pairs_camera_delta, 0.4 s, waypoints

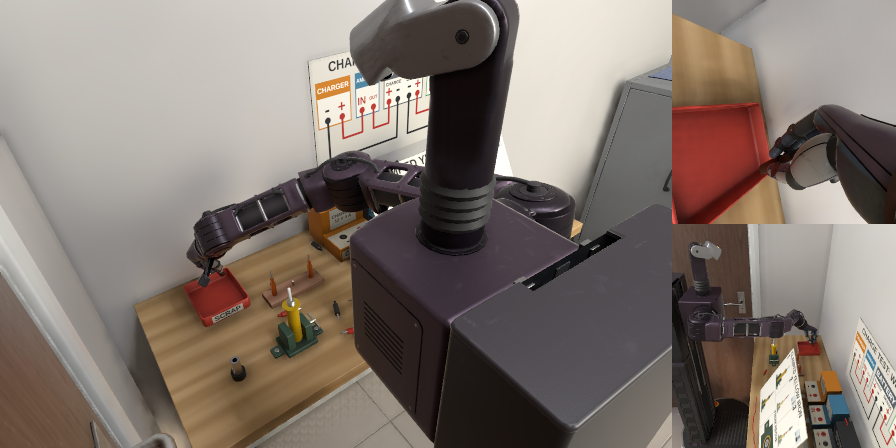R -267 97 956, 24 51 83, -90 -21 39, 4, tips 13 30 104, 20 46 105, 5 47 106, -8 35 49, -18 34 44. Base. Camera 697, -6 -81 -58

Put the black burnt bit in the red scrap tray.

position x=+3 y=+31 z=+19 grip=-4 thumb thumb_x=+0 thumb_y=+8 thumb_z=-3 index index_x=-1 index_y=-4 index_z=-1 middle middle_x=+0 middle_y=-4 middle_z=-2 ring ring_x=+0 ring_y=+0 ring_z=+0 little little_x=+0 little_y=+0 little_z=+0 | base forward=+0 left=+0 turn_left=+0.0
